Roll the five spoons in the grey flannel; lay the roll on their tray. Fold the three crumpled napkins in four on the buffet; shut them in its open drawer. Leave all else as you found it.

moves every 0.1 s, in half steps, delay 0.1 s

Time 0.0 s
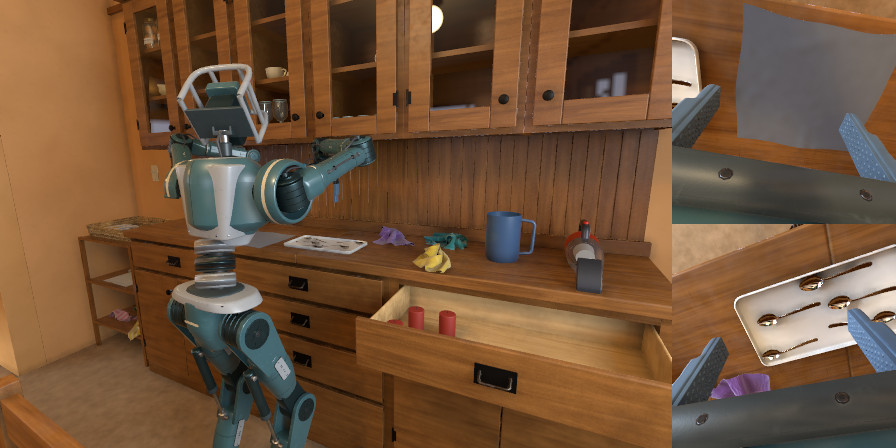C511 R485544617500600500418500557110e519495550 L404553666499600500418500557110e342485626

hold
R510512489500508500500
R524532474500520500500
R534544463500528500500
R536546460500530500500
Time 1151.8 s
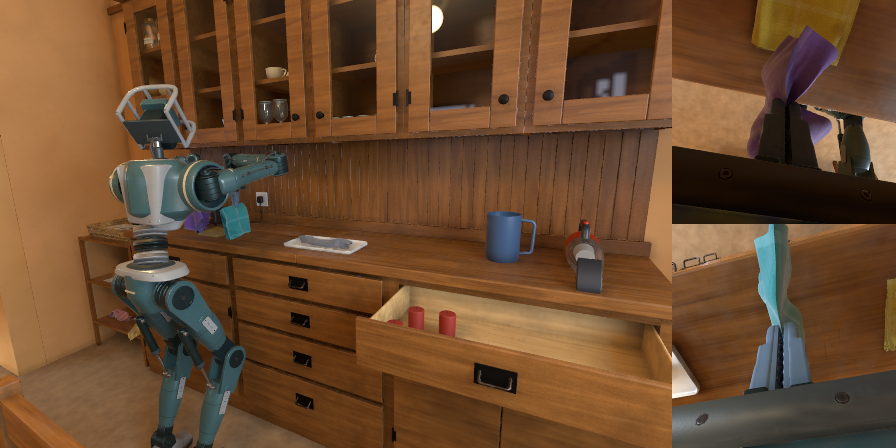C511 R380556673499600500413499550003e438506625 L322555709500600499587499450002e250518695

B498496500
B495490499
B492484498
B489479497
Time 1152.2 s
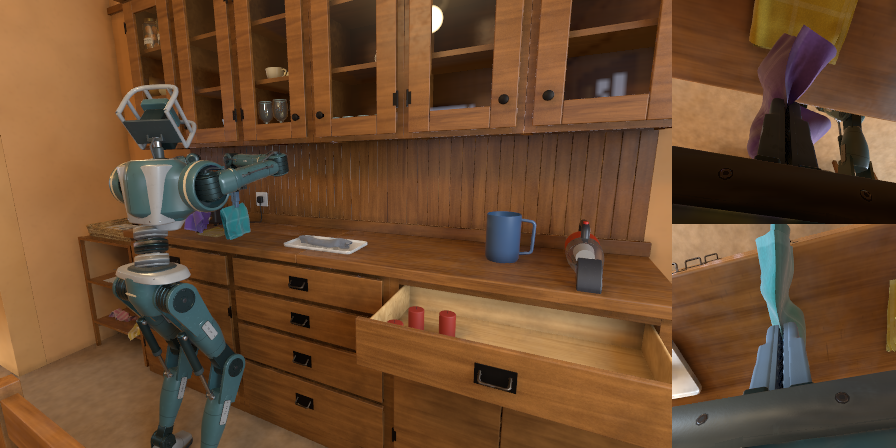C511 R381556671499600500413500550003e439506623 L323555707501600499587499450002e252518694

B487475497
B485471497
B483468497
B482466496
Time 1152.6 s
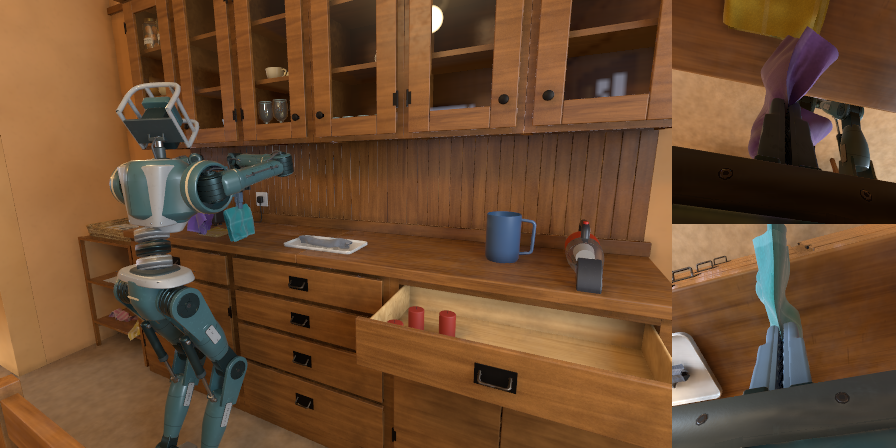C511 R388556661499600500414499550003e446506613 L331555697501600499586499449002e259518684

B481464496
B481464496
B482464496
B483466496
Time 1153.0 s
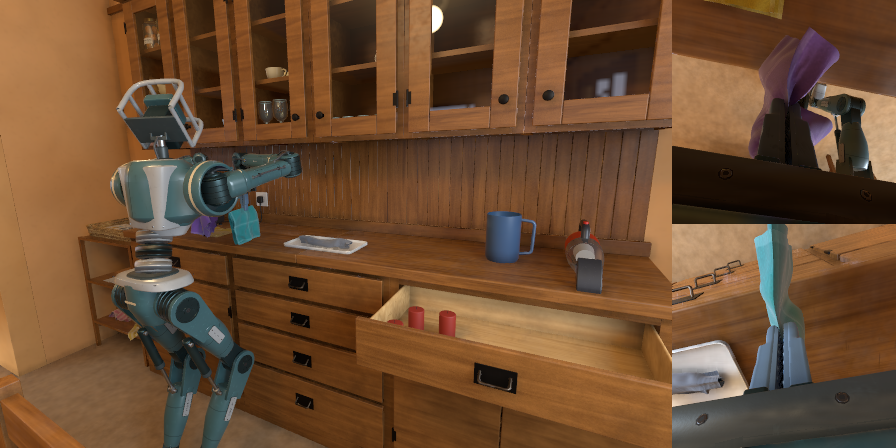C511 R398556645499600500414499551003e455506596 L341555682500600499586499448002e269518670

B484469496
B485472496
B487476497
B490481498
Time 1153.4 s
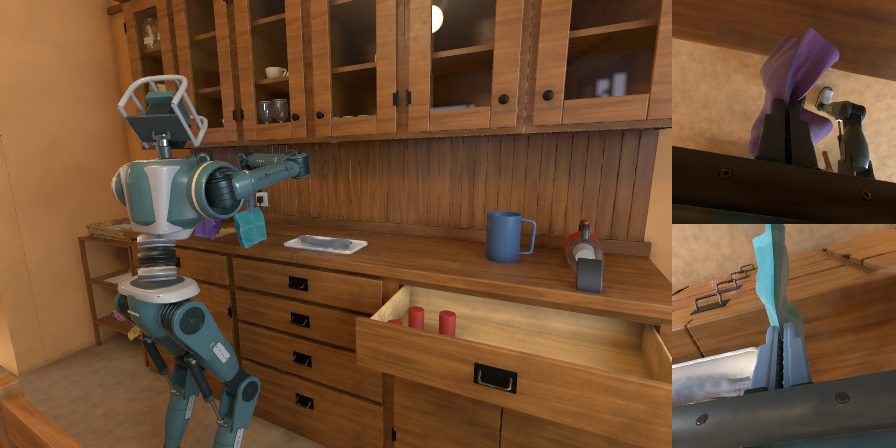C511 R407556631499600500415499552003e464506582 L351555669500600499585499447002e279518658

B493486499
B496492499
B498497500
B499498500
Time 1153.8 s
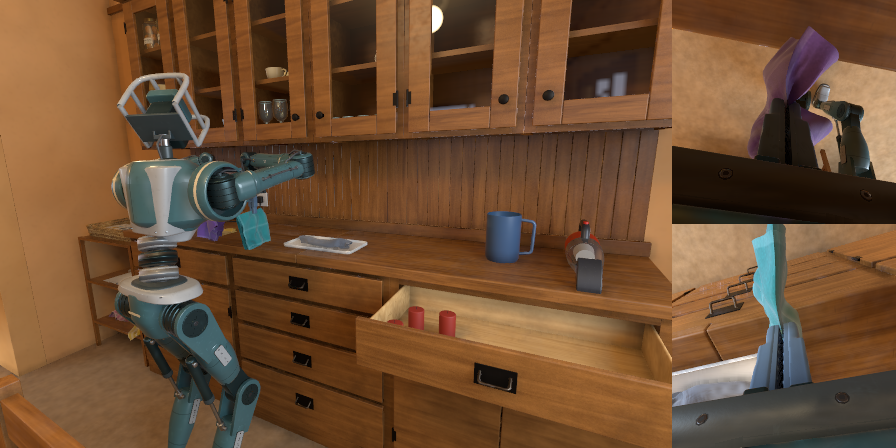C511 R411556624499600500415499553003e468506575 L355555663500600499585499447002e283518652

B498494500
B497490499
B495486499
B494482499
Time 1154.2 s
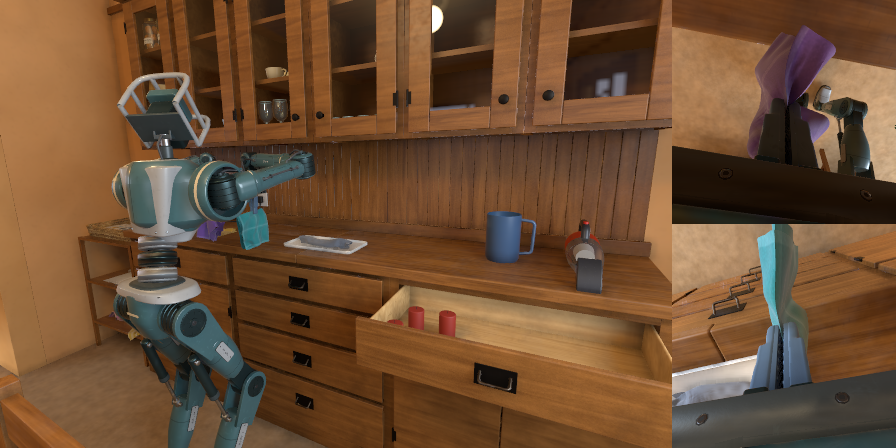C511 R413556623499600500415499553003e469506573 L357555661501600499585499447002e285518650

B492479499
B491476499
B490473499
B490471499
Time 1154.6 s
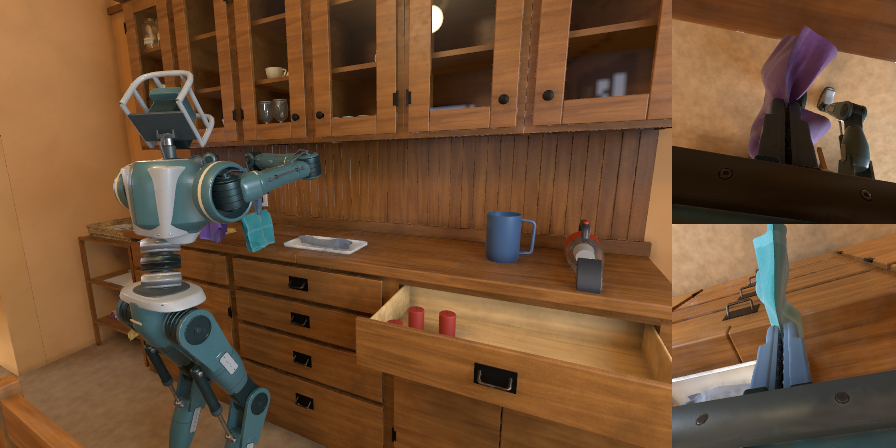C511 R419556615499600500415499553003e475506565 L363555653500600499584499446002e291518643

R500500500 B489469498
B488466498
B487464498
B487463498
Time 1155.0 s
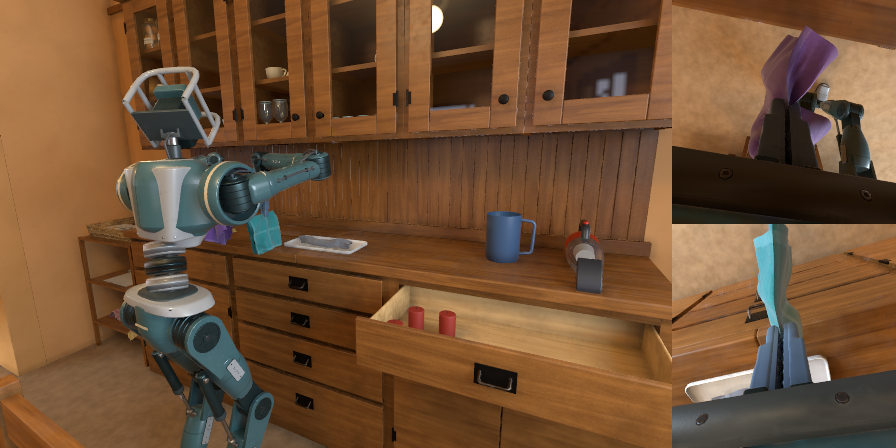C511 R428556603499600500416499554003e484506553 L372555642500600499584499446002e300518632

B487462498
B487462499
B486461499
B486462498
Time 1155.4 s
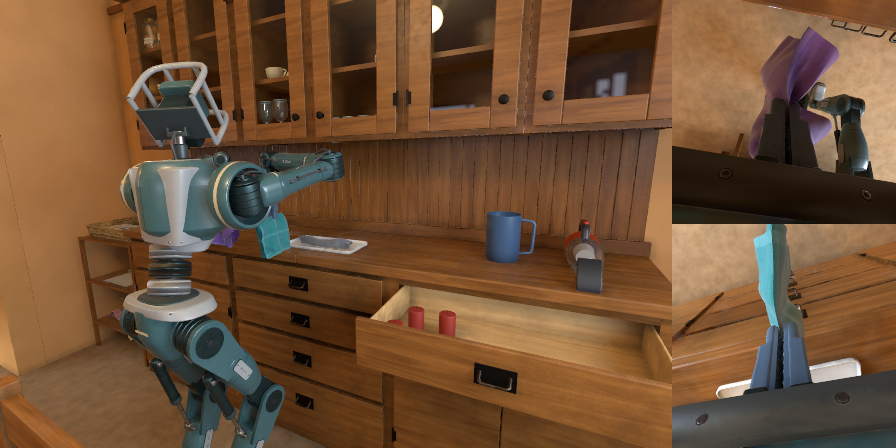C511 R439556589499600500416499554003e495506539 L384555628500600499584499446002e311518619

B486463498
B487464498
B488465498
B488466498
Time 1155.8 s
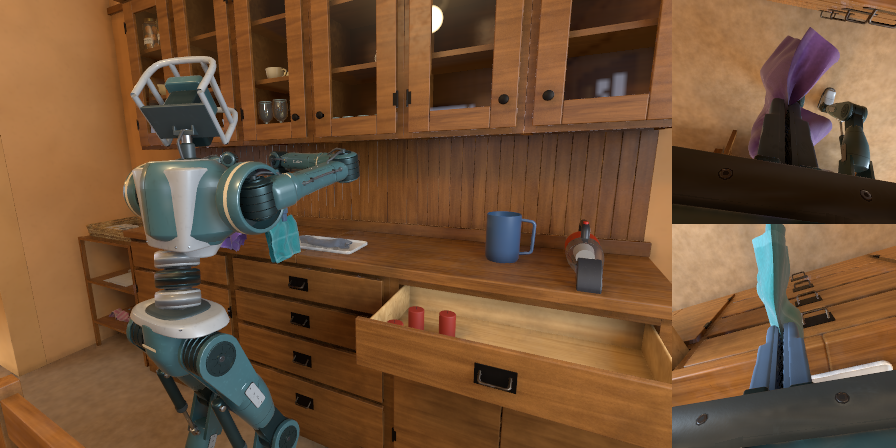C511 R450556575499600500416499554003e506506524 L395555614500600499584499445002e322518605

B489468499
B490471499
B490474499
B491477498
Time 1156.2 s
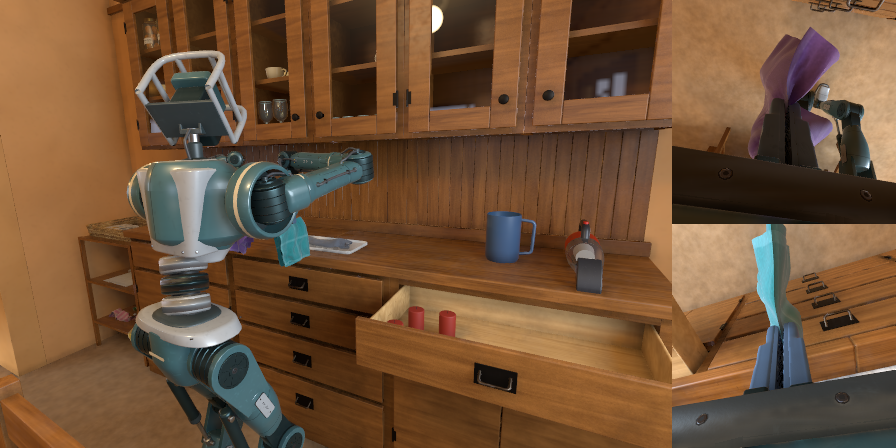C511 R459556563499600500416499555003e515506512 L404555602500600499583499445002e332518594

B493480499
B495483499
B496487499
B496491499
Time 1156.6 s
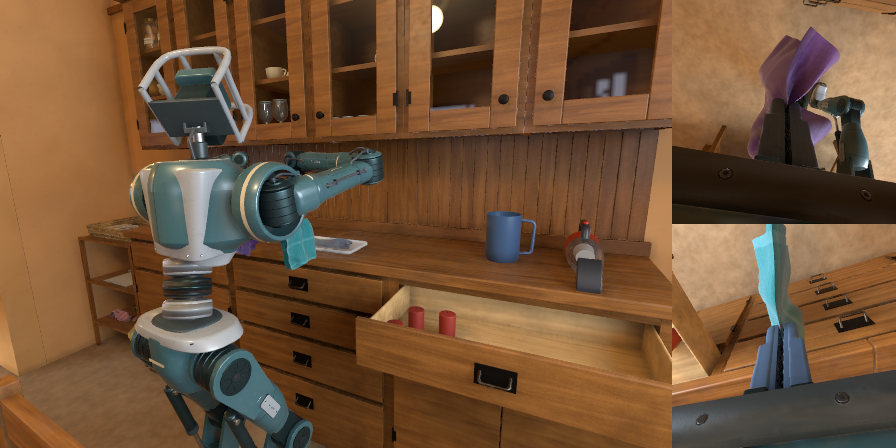C511 R465556555499600500417499555003e521506504 L410555595500600499583499444002e338518586

B498495500
B499497500
B500497500
B499493500
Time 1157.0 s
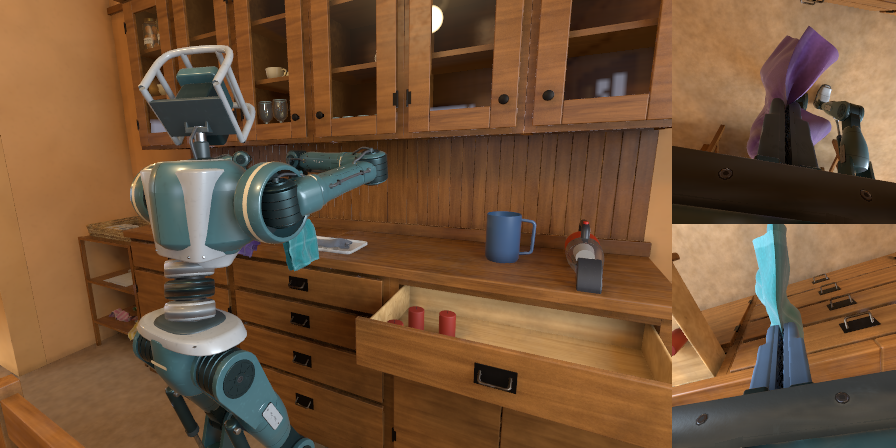C511 R467556553499600500417499555003e522506501 L412555592500600499583499444002e340518584

B498489499
B498484499
B498480499
B497476498
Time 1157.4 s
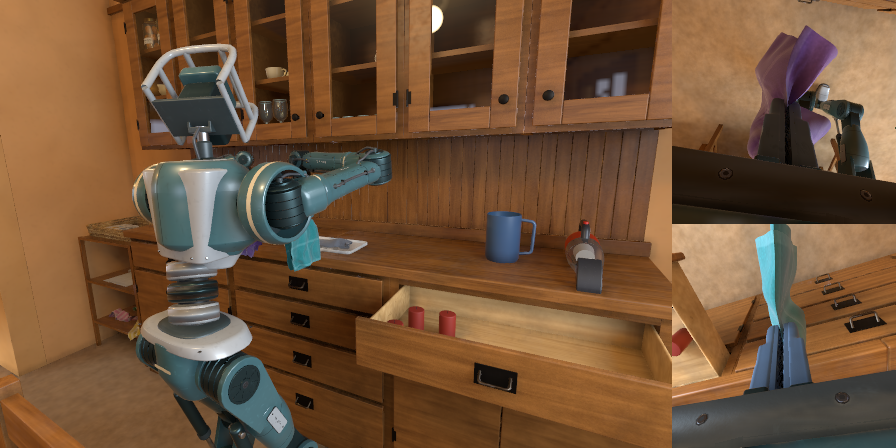C511 R470556550499600500417499555003e526506498 L416555590501600499583499444002e343518581

B496473498
B496470498
B496468498
B496466497
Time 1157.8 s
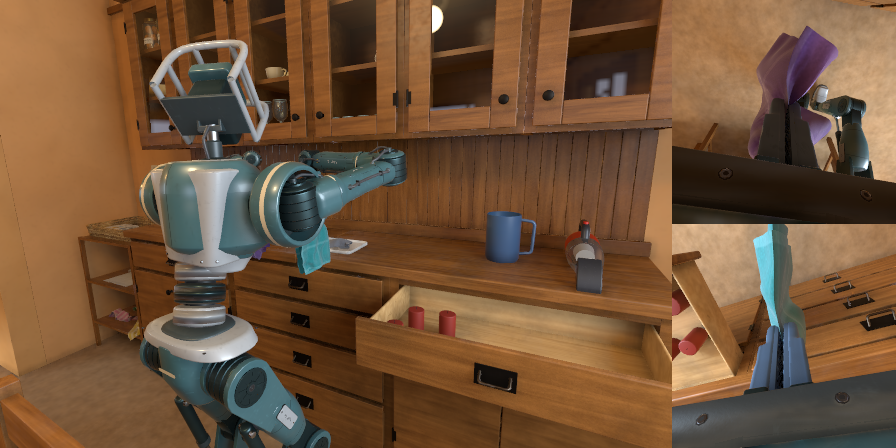C511 R479556542499600500417499556003e534506490 L425555582500600499583499444002e352518574

B496465497
B495463497
B495462498
B495462498
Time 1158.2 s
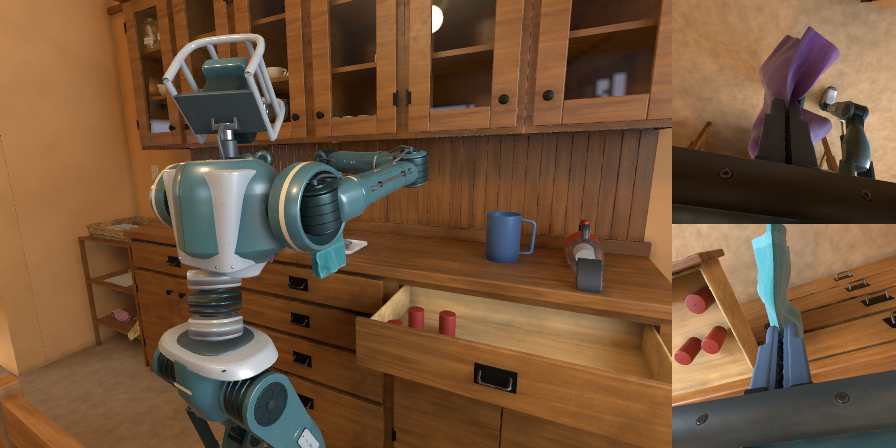C511 R492556531499600500418499557003e546506479 L438555572500600499582499443002e365518564

B495463497
B495464497
B496465497
B496467498
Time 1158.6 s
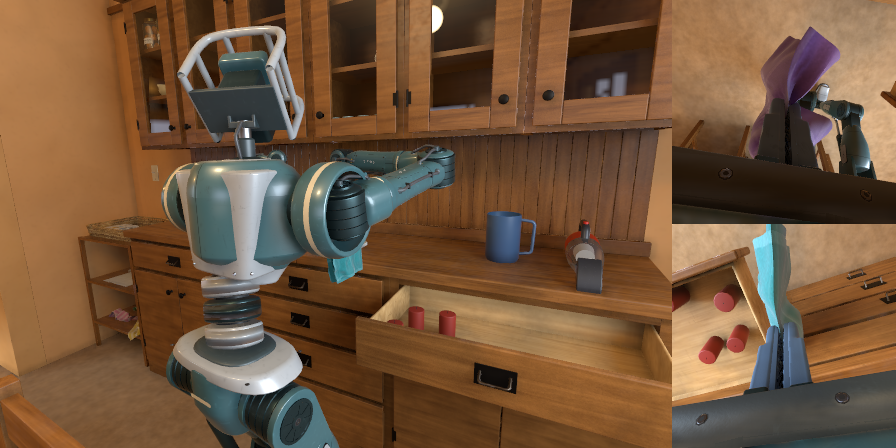C511 R505556519499600500418499557003e559506467 L451555560500600499582499442002e378518554

B496469498
B496472498
B497475498
B497478498
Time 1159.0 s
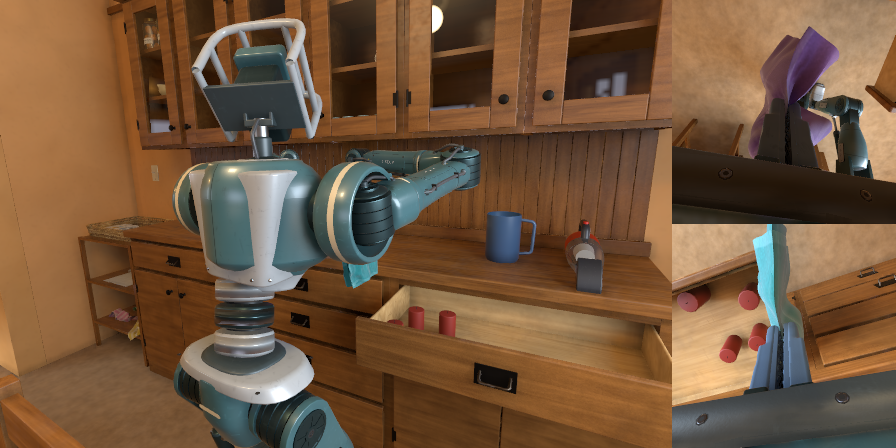C511 R515556510499600500418499558003e569506457 L462555551500600499581499442002e389518545

B498482499
B498486499
B499490499
hold
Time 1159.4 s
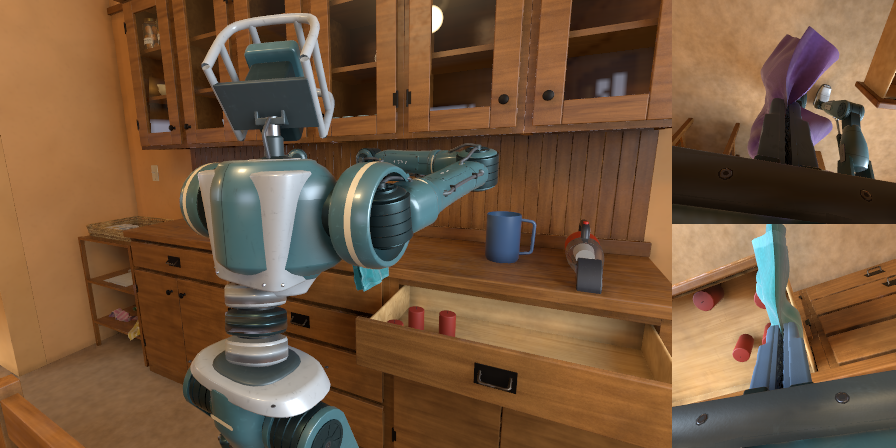C511 R522556504499600500419499558003e575506451 L468555545500600499581499442002e396518540

B500498500
B500496500
B500492501
B501487501
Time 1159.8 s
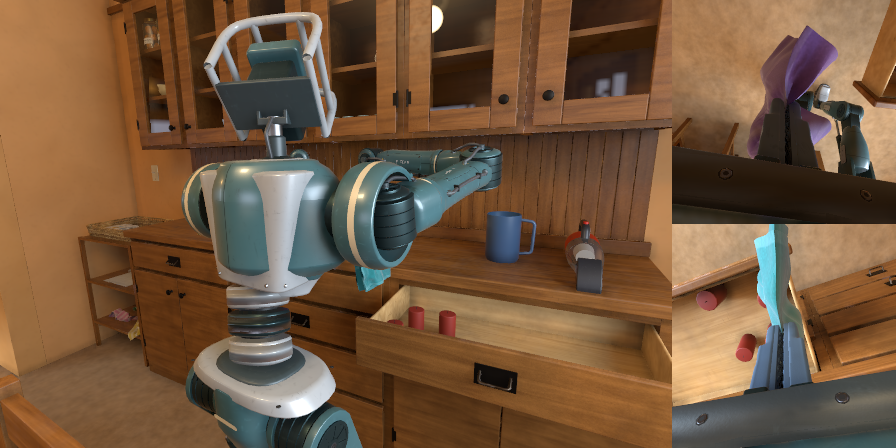C511 R523556503499600500419500558003e577506450 L470555545501600499581499441002e397518538

B501483500
B501479500
B501476500
B501472500
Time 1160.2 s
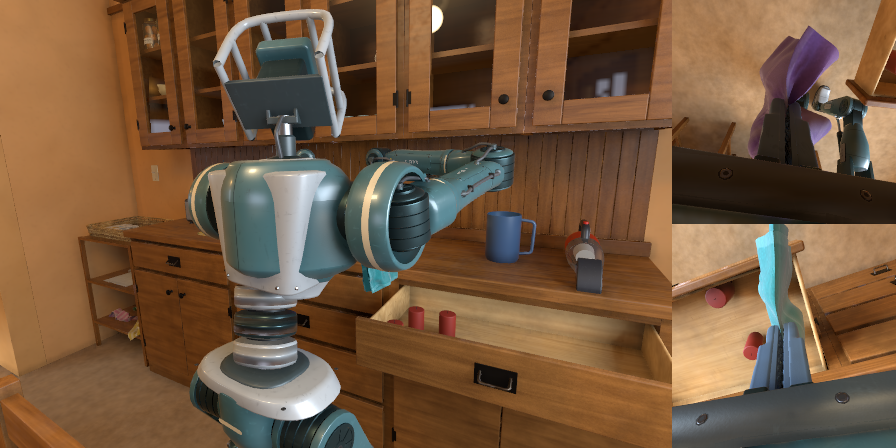C511 R529556499499600500419499558003e582506446 L475555541500600499581499442002e403518535

B501469500
B502467501
B502465501
B502464501
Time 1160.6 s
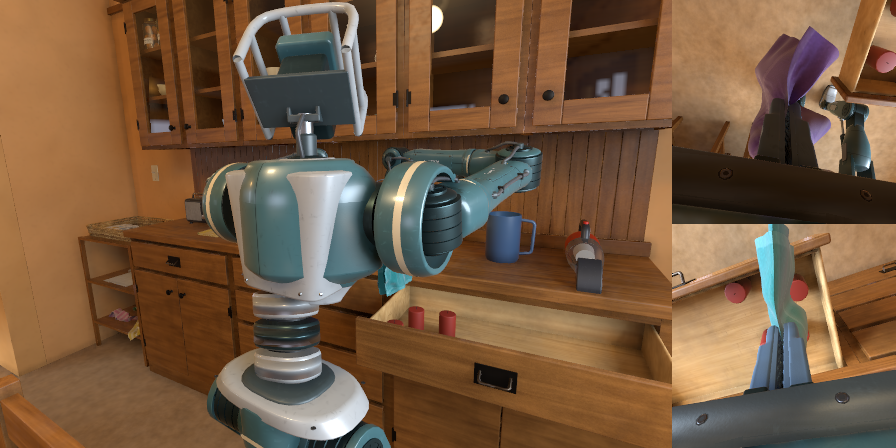C511 R540556492499600500418499558003e593506439 L486555533500600499581499442002e413518527

B502463500
B502462500
B502462501
B502463501
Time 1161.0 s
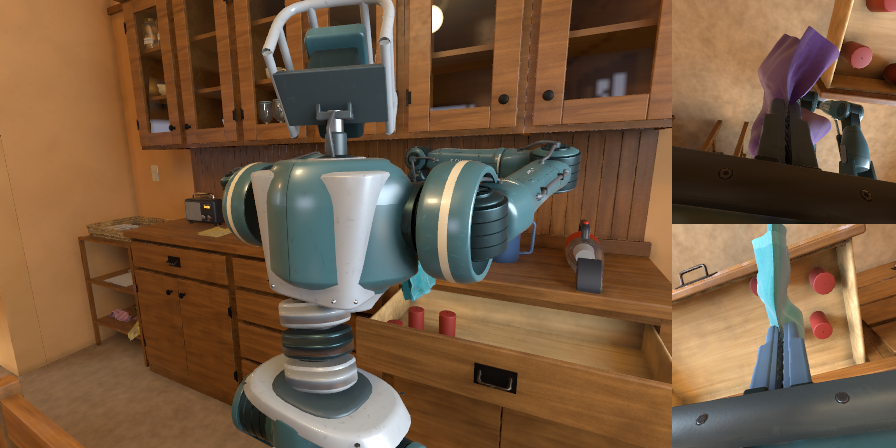C511 R553556483499600500418499558003e607506430 L500555525500600499581499442002e427518518

B502464500
B502466500
B501469501
B501471501
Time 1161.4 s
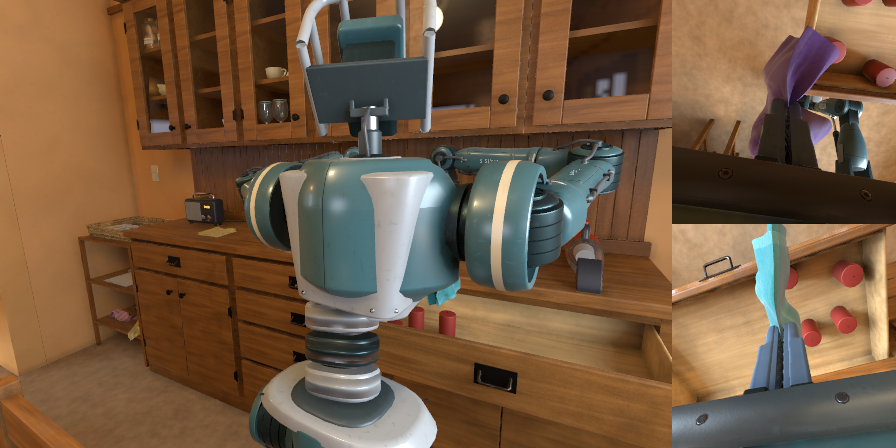C511 R566556475499600500418499558003e620506422 L513555516500600499581499442002e440518510

B501474500
B501478500
B501481500
B501485500
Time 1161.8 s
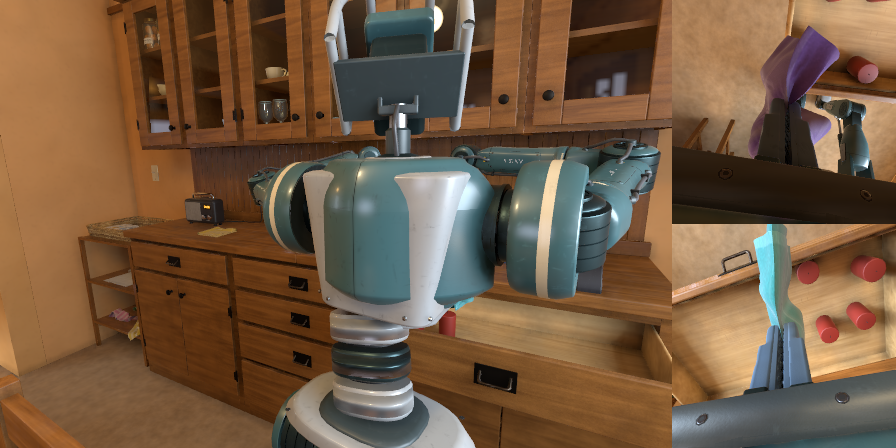C511 R576556468499600500418499558003e630506416 L522555510500600499581499442002e449518503

B501490500
B500495500
hold
hold
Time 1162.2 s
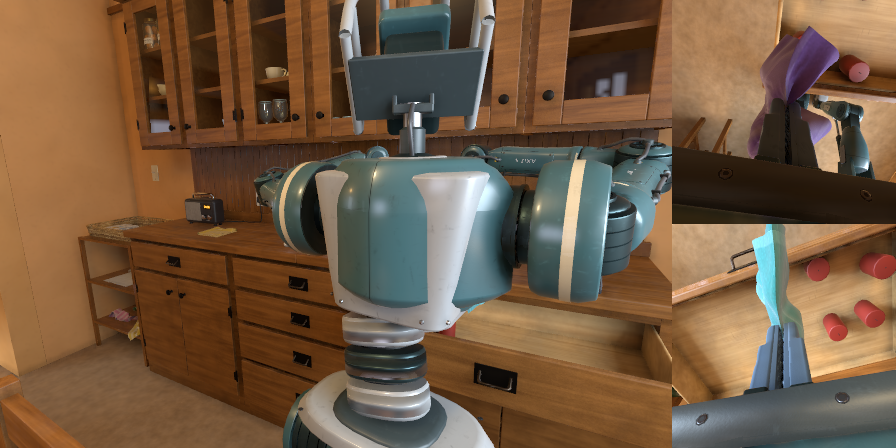C511 R580556466499600500418499558003e634506413 L526555507500600499581499442002e454518501

hold
hold
hold
hold
